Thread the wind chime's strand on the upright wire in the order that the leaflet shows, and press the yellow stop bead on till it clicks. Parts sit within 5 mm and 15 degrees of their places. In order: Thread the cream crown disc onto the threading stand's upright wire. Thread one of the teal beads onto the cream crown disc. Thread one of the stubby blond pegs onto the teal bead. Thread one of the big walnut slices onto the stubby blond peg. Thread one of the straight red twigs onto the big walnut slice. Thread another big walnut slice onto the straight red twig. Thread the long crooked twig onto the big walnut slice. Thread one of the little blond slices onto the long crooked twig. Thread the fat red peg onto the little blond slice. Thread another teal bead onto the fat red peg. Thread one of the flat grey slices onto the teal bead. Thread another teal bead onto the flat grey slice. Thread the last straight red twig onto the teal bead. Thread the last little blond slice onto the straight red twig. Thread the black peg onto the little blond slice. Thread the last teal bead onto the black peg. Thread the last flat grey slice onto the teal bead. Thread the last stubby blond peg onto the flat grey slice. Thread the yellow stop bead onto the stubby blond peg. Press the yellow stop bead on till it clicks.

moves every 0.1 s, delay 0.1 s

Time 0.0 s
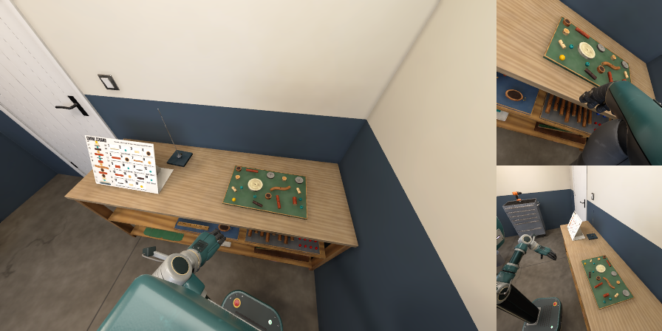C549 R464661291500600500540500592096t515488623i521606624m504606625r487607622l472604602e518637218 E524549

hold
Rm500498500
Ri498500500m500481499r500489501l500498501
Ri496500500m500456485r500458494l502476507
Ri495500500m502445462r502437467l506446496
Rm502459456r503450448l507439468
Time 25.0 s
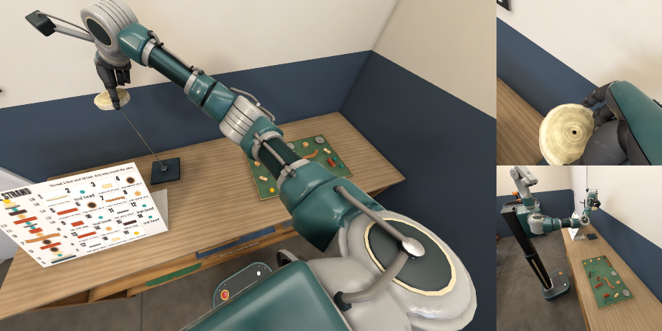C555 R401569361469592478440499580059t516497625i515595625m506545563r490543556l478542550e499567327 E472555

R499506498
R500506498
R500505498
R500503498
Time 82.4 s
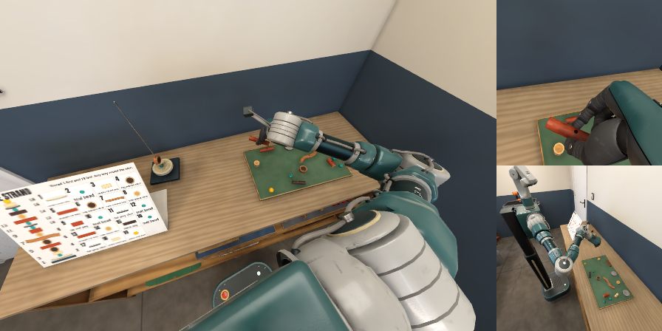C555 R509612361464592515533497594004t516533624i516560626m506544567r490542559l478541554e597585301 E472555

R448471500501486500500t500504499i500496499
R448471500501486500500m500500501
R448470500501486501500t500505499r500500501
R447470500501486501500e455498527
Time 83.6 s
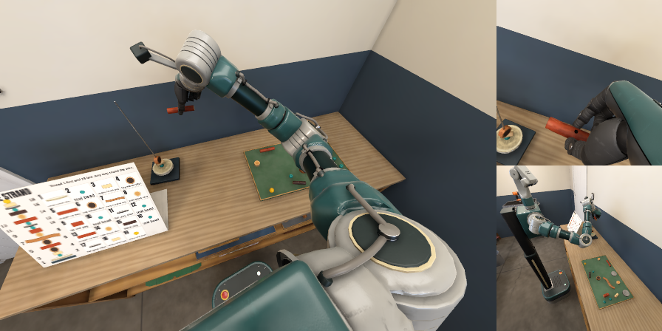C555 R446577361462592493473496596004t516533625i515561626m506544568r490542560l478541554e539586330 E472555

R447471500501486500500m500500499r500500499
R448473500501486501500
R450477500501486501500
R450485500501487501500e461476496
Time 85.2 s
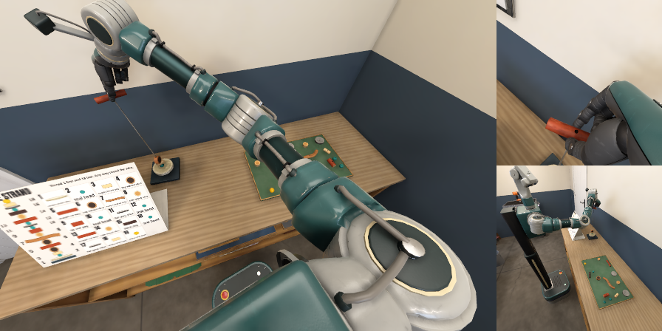C555 R401567361467592480438495579004t515533624i516561626m506544568r490542560l478541554e500567328 E472555

hold
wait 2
R500500498
R501502498501500500500
R501504498502500501500
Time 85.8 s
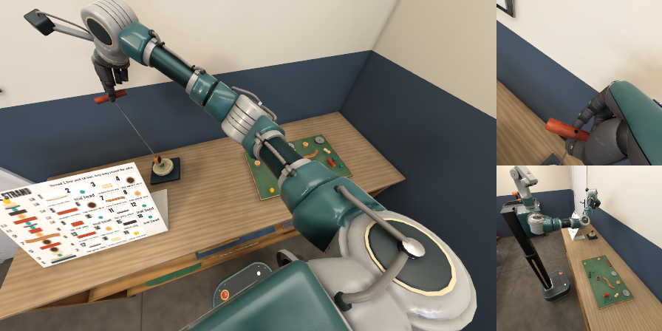C555 R400568361467592480438495579004t515533624i516561626m506544568r490542560l478541554e500567328 E472555

R500505498
R500505498
R500505498
R500505498
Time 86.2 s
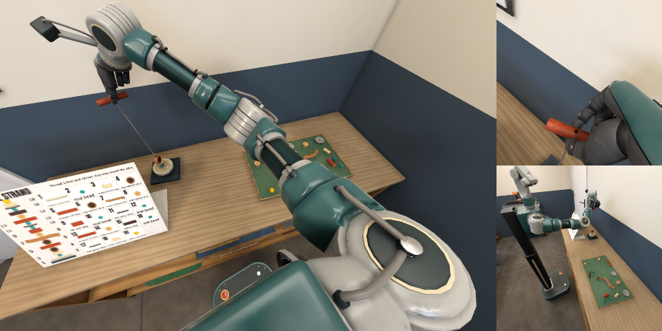C555 R401569361466592481438493579004t515533624i516561626m506544568r490542560l478541554e501569328 E472555

R499506498
R499506499
R500506499
R500505498
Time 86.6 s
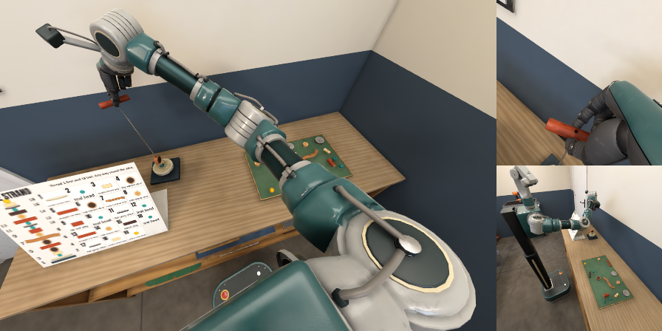C555 R401572361466592481438493578004t515533624i516561626m506544568r490542560l478541554e502570328 E472555

hold
hold
hold
hold
R500512499
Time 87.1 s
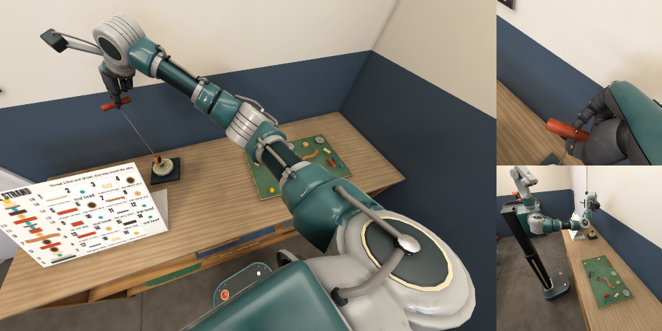C555 R401573361466592481438493579004t515533624i516561626m506544568r490542560l478541554e502571328 E472555

R500527499
R500543499
R499550499
R500556498
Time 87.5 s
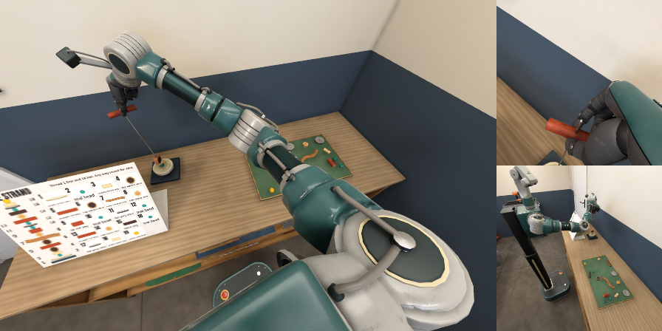C555 R401583362466592481438493578004t515533624i516561626m506544568r490542560l478541554e504577327 E472555

R500558498e508527492
R500559498e507526491
R499558499e505524490
R499557498
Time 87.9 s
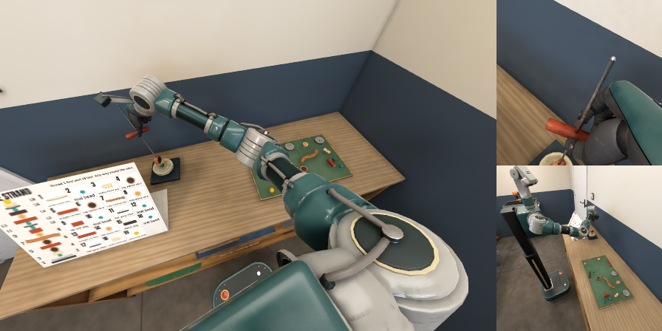C555 R400606362466592481439493579004t515533624i516561626m506544568r490542560l478541554e507589323 E472555

R500555499
R500548498t501505499l501500501
R500539498
R499526498
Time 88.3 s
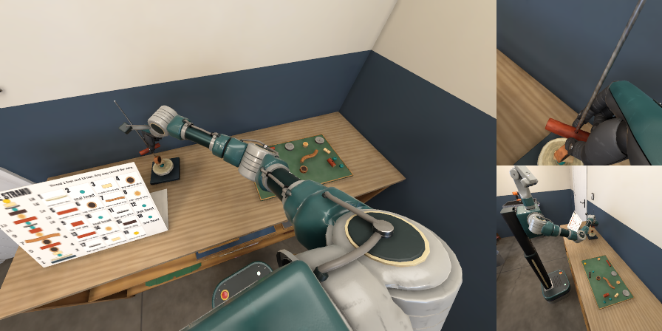C555 R400629362466592481439493579004t515533624i516561626m506544568r490542560l478541554e508597319 E472555

R500516499t501504499i500497499
R500507499t500501500i500499500
R500504499t500499500i500501500
Rt500498500i500501500
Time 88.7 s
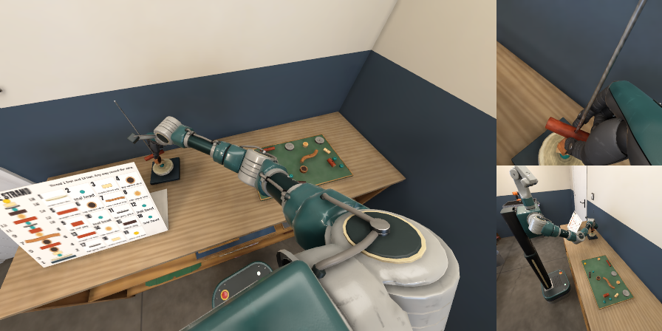C555 R400637362466592481439493579005t516533625i516561626m506544568r490542561l479541555e508600317 E472555

Rt500498500i500502500
Rt500498500i500503500
Rt500496500i500505500m500500501r500500501
Ri499503500m500499503r500499503l500500502
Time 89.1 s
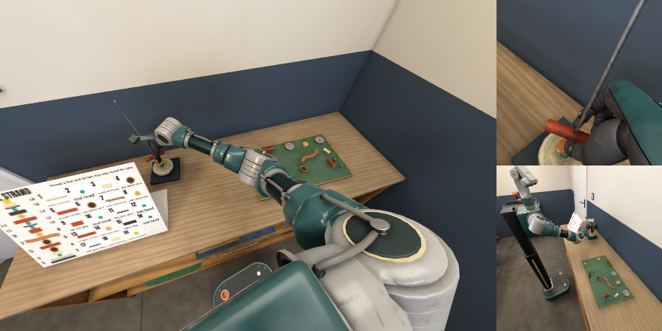C555 R400637362466592482439493579008t516531625i516563626m506544568r490542561l479541555e508600316 E472555

Rm500499504r500498503
Rr500499503
R504491501m500500502r500500502l500500502
R512477505t499500500m500500502r500500502
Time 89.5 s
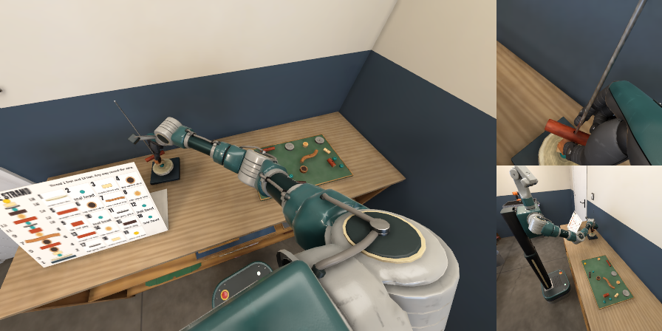C555 R400637362466592482439493579012t516527625i515567626m506543572r490540564l479540557e508600316 E472555

R523468509500502499500
R533470510499505497500m500501502l500499501e525491514
R542478510498509495500t500496500i500504500
R550487509498513492500t500492500i500508500
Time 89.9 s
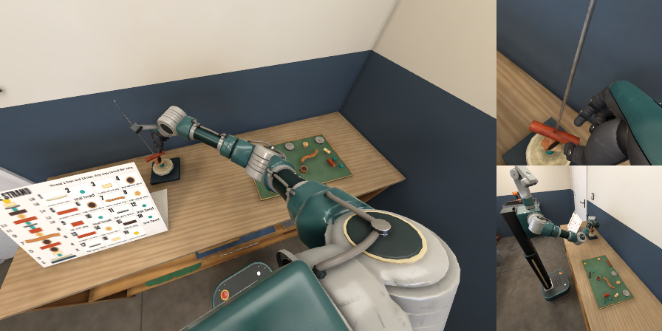C555 R409627365467593482441494581013t515527625i515567626m506543573r490540566l479540559e515598320 E472555

R555496507498514491500i500507499
R556499506498514491500
R555502505498513492500
R552503502498513492500
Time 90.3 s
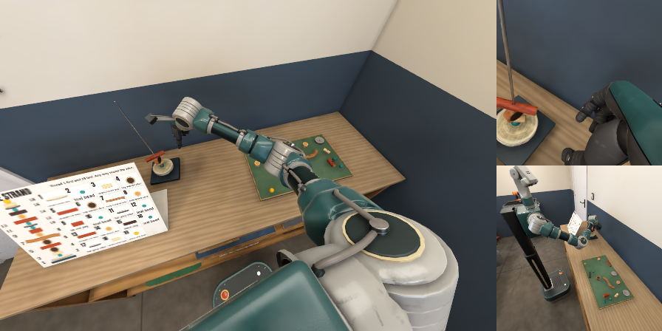C555 R430624369473595486457502590024t515520625i515574625m506544574r490540566l478539559e529599323 E472555

R549506500498514491500e529499501
R545506498497515490500
R546509497497516490500
R550510496497517490500
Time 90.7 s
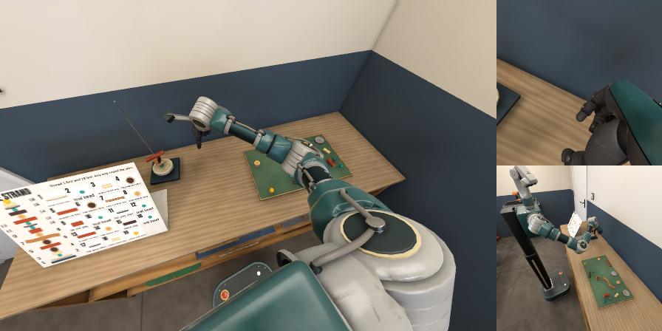C555 R451626370482598487476508597025t515519625i515574625m506544574r490540566l478539559e541599323 E472555

R555511495498516490500
R557511495498516490500
R556512495498516490500
R555512496497516490500
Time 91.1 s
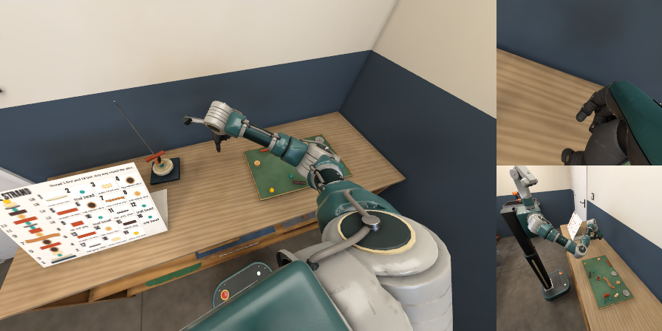C555 R473630369492599487500513599025t515519625i515574625m506544574r490540566l478539559e553600321 E472555

R556512496497516490500e528495493
R556511495497516490500e529493493
R556511495498516490500
R555511495498516490500
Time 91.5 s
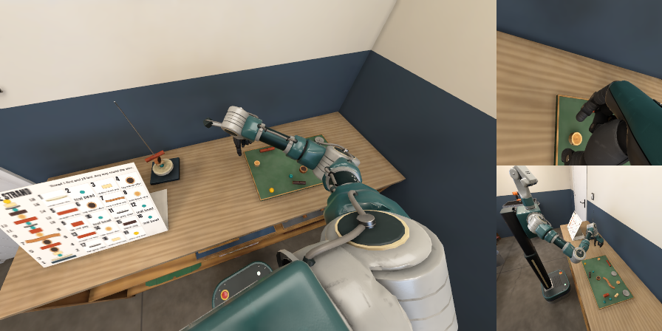C555 R496635367501599484524515596025t515519625i515574625m506544574r490540566l478539559e565599318 E472555

R555511496498516490500
R555511496498516490500
R556511496497516490500
R556511496497516490500
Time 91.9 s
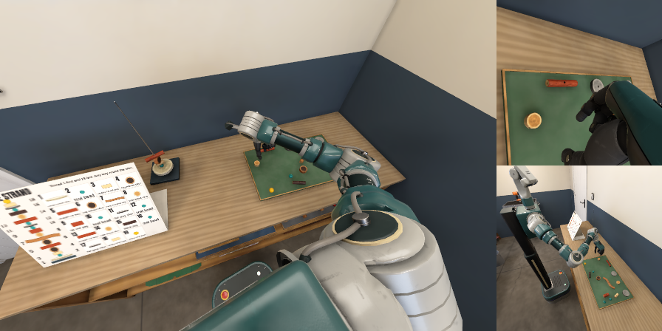C555 R519640366510597480547513587025t515519625i515574625m506544574r490540566l478539559e575597313 E472555

R556511496498516490500e522489491
R556511496498516490500
R556511495498516490500
R555510496498516490500
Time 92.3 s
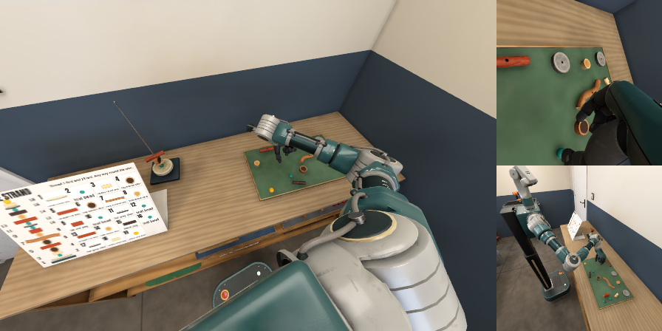C555 R542645365518595473567508574025t515519625i515574625m506544574r490540566l478539559e584593309 E472555

R549515496498514491500
R538523497499511493500
R524528497499507496500
R510529498
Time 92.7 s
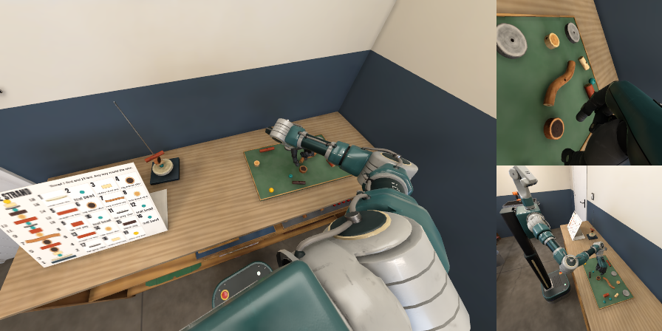C555 R562652363523592467581501559025t515519625i515574625m506544574r490540566l478539559e588591306 E472555

R502522499
R499511499
R499502499
hold
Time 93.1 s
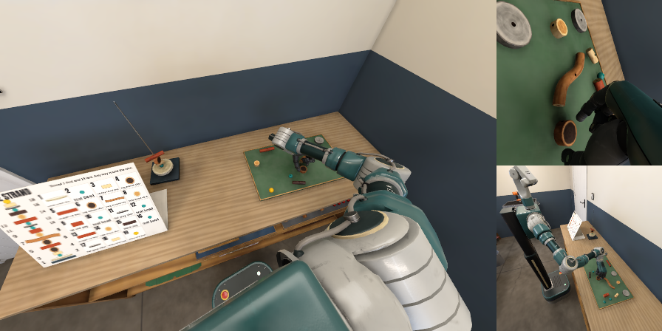C555 R565661363523591465583501556025t515519625i515574625m506544574r490540566l478539559e587595305 E472555

hold
R500500499
R501502499
R502504498
R502504498
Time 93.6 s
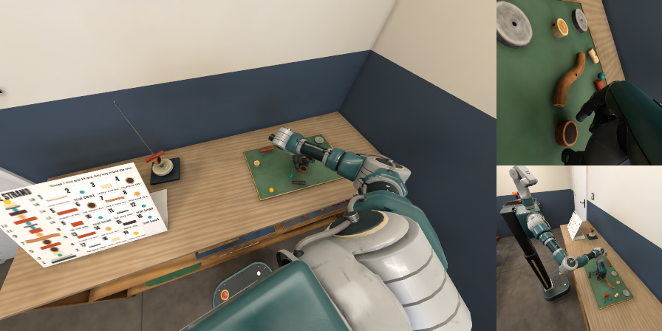C555 R565661363523591465583501556025t515519625i515574625m506544574r490540566l478539559e587595305 E472555

R502504498
R501505498
R500506498
R499505499
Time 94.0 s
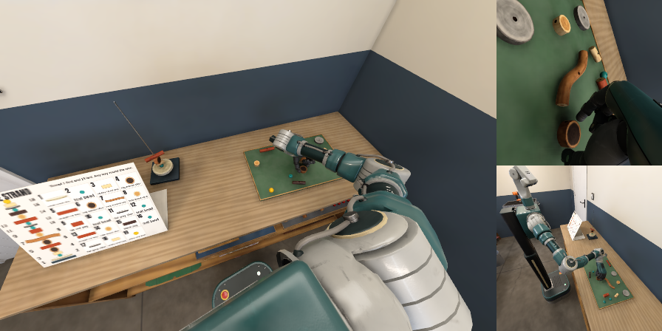C555 R566664363523591465583501556025t515519625i515574625m506544574r490540566l478539559e587595305 E472555

R500505499
R500505499
R500499499
hold
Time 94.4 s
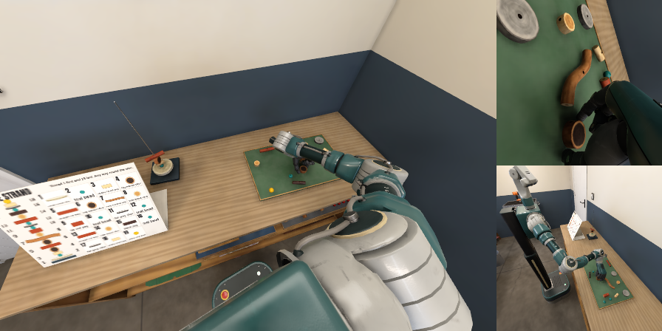C555 R566665363523591466583501556025t514519625i515574625m506544574r490540566l478539559e586596305 E472555

Rt501500500
hold
R499499498
hold
Rt501502500
